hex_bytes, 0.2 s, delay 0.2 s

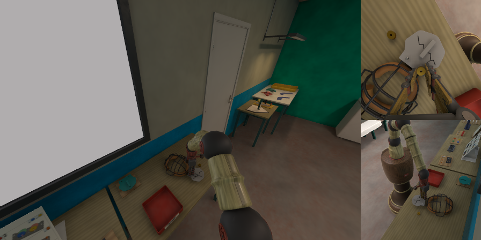R 84 860 619, 0 100 0, 18 0 -98, 24. Base. Camera 1770, 0 51 86, 100 0 0

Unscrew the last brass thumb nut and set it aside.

8008008008068032C1D5A800800800
